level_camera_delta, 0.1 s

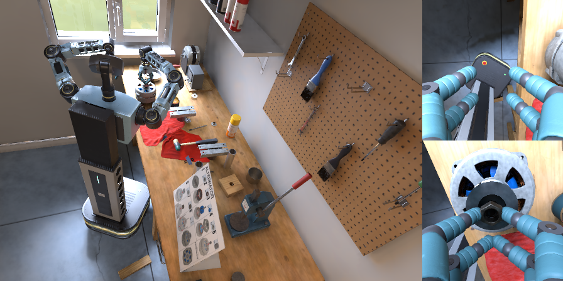R -244 1114 1514, 0 100 0, 99 0 11, 17, tips 18 -18 130, 19 16 130, -19 6 127, -19 -4 127. L -456 1081 1471, -1 100 2, 96 0 29, 36, tips 19 26 131, 19 -26 131, -19 -26 131, -19 25 131. Base. Camera 1281, 14 72 68, 98 -19 0

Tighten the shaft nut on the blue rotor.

R490501501500561500485t500519492i500469483m500482489r500518489 L500500500500500500499i500500500m500500500r500499499 B500500500
